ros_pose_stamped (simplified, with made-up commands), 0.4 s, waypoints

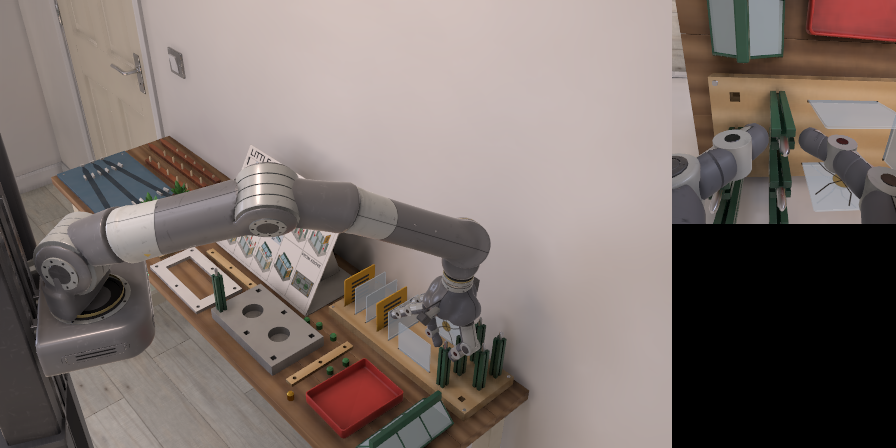R 735 -142 961, -3 7 -100, -38 92 8, 24, tips 0 -25 176, 30 124 157, 0 23 178, -30 125 157. Camera 222 -1130 2026, 23 79 -57, 96 -29 -2
pose: {position: {x: 0.7350, y: -0.1418, z: 0.9610}, orientation: {x: 0.194, y: -0.980, z: -0.038, w: 0.008}}
gripper: {position: 0.0242}
thumb: {thumb_x: 0.0000, thumb_y: -0.0250, thumb_z: 0.1756}
index: {index_x: 0.0303, index_y: 0.1244, index_z: 0.1572}
middle: {middle_x: 0.0000, middle_y: 0.0225, middle_z: 0.1779}
ring: {ring_x: -0.0303, ring_y: 0.1245, ring_z: 0.1570}

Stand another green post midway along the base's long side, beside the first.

pose: {position: {x: 0.7350, y: -0.1418, z: 0.9550}, orientation: {x: 0.194, y: -0.980, z: -0.037, w: 0.007}}
gripper: {position: 0.0153}
thumb: {thumb_x: 0.0000, thumb_y: -0.0242, thumb_z: 0.1759}
index: {index_x: 0.0303, index_y: 0.1236, index_z: 0.1580}
middle: {middle_x: 0.0000, middle_y: 0.0183, middle_z: 0.1780}
ring: {ring_x: -0.0303, ring_y: 0.1247, ring_z: 0.1568}
